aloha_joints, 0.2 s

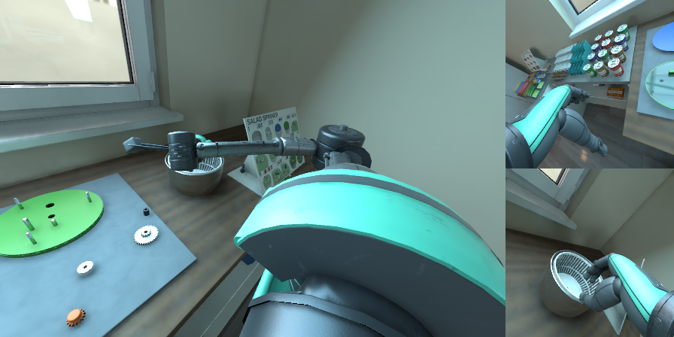R joints 85 92 -79 134 26 -98 100, 452 -459 149, 21 -35 -91, 46 -79 41, 27, tips 15 24 125, 24 66 125, 6 66 125, -10 41 64, -22 40 58. L joints 0 61 45 135 56 -108 43, 388 429 212, 0 0 -100, -86 -51 1, 96, tips 15 12 123, 21 -106 124, 4 -106 125, -13 -107 122, -28 -104 102. Torso joints 183. Base. Head -65 28. Camera 129 -83 468, 27 -80 -54, -89 -42 18
[-0.001, 1.066, 0.787, 2.351, 0.981, -1.885, 0.754, 1.00, 0.015, 0.012, 0.123, 0.021, -0.106, 0.124, 0.004, -0.106, 0.125, -0.013, -0.107, 0.122, -0.028, -0.104, 0.102, 1.479, 1.600, -1.384, 2.333, 0.458, -1.708, 1.751, 0.28, 0.015, 0.024, 0.125, 0.024, 0.066, 0.125, 0.006, 0.066, 0.125, -0.010, 0.041, 0.064, -0.022, 0.040, 0.058, 0.183, 0.000, 0.000, 0.000, -1.133, 0.493]

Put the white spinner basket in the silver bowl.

[-0.001, 1.066, 0.787, 2.351, 0.981, -1.885, 0.754, 1.00, 0.015, 0.012, 0.123, 0.021, -0.106, 0.124, 0.004, -0.106, 0.125, -0.013, -0.107, 0.122, -0.028, -0.104, 0.102, 1.499, 1.604, -1.354, 2.336, 0.487, -1.724, 1.718, 0.24, 0.015, 0.027, 0.124, 0.024, 0.065, 0.125, 0.006, 0.066, 0.125, -0.010, 0.041, 0.066, -0.021, 0.040, 0.058, 0.183, 0.000, 0.000, 0.000, -1.132, 0.492]
